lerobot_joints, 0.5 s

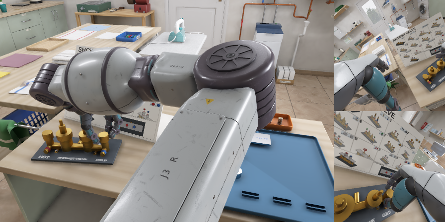R joints 146 23 -106 107 71 -94 116, 751 6 72, 0 -1 -100, 84 -55 0, 28, tips 22 33 153, 35 82 155, 8 82 154. L joints 132 67 -57 113 81 -98 42, 674 349 314, 0 0 -100, -100 0 0, 119, tips 21 14 152, 30 -130 154, 6 -130 154. Torso joints 273. Camera 165 -341 547, 84 19 -51, 22 -98 -1
{"right_j1.pos": 145.6, "right_j2.pos": 23.2, "right_j3.pos": -105.6, "right_j4.pos": 107.2, "right_j5.pos": 71.1, "right_j6.pos": -93.9, "right_j7.pos": 115.6, "right_grip.pos": 24, "right_thumb_x.pos": 21.6, "right_thumb_y.pos": 33.5, "right_thumb_z.pos": 153.1, "right_index_x.pos": 34.5, "right_index_y.pos": 81.5, "right_index_z.pos": 154.6, "right_middle_x.pos": 8.1, "right_middle_y.pos": 82.4, "right_middle_z.pos": 154.4, "left_j1.pos": 132.3, "left_j2.pos": 66.6, "left_j3.pos": -56.9, "left_j4.pos": 113.2, "left_j5.pos": 80.6, "left_j6.pos": -98.2, "left_j7.pos": 42.4, "left_grip.pos": 100, "left_thumb_x.pos": 21.5, "left_thumb_y.pos": 13.7, "left_thumb_z.pos": 151.9, "left_index_x.pos": 29.9, "left_index_y.pos": -129.6, "left_index_z.pos": 153.6, "left_middle_x.pos": 5.8, "left_middle_y.pos": -130.1, "left_middle_z.pos": 154.5, "t1.pos": 272.8}

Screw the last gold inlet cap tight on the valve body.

{"right_j1.pos": 144.7, "right_j2.pos": 36.2, "right_j3.pos": -105.1, "right_j4.pos": 112.2, "right_j5.pos": 69.2, "right_j6.pos": -60.3, "right_j7.pos": 63.3, "right_grip.pos": 25, "right_thumb_x.pos": 21.6, "right_thumb_y.pos": 33.1, "right_thumb_z.pos": 153.2, "right_index_x.pos": 33.6, "right_index_y.pos": 82.6, "right_index_z.pos": 154.9, "right_middle_x.pos": 9.1, "right_middle_y.pos": 83.4, "right_middle_z.pos": 154.4, "left_j1.pos": 132.3, "left_j2.pos": 66.6, "left_j3.pos": -56.9, "left_j4.pos": 113.1, "left_j5.pos": 80.6, "left_j6.pos": -98.3, "left_j7.pos": 42.3, "left_grip.pos": 100, "left_thumb_x.pos": 21.5, "left_thumb_y.pos": 13.7, "left_thumb_z.pos": 151.9, "left_index_x.pos": 29.9, "left_index_y.pos": -129.6, "left_index_z.pos": 153.6, "left_middle_x.pos": 5.8, "left_middle_y.pos": -130.1, "left_middle_z.pos": 154.5, "t1.pos": 272.5}
